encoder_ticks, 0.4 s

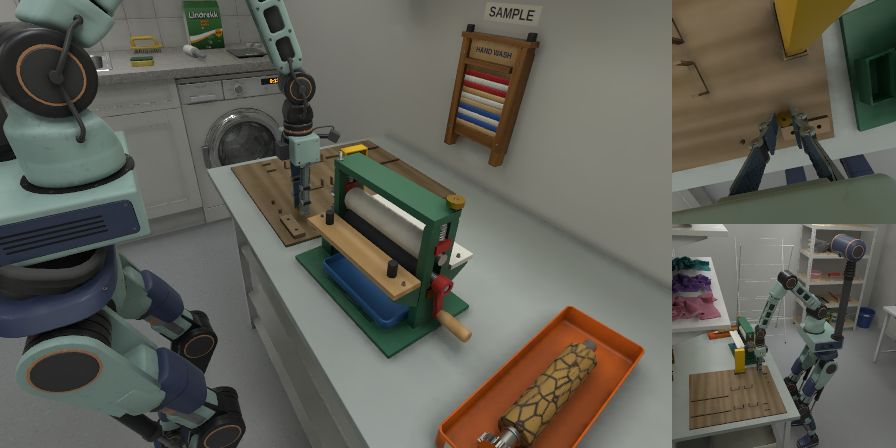R joints -21 43 -11 120 23 20 -8, 431 84 52, 0 0 -100, 0 -100 0, 24. Torso joints 395. Base. Camera 121 -639 519, 41 72 -56, 88 -48 1
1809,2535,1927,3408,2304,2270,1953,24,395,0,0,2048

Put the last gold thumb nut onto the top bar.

1792,2389,1855,3434,2238,2393,1953,14,395,0,0,2048
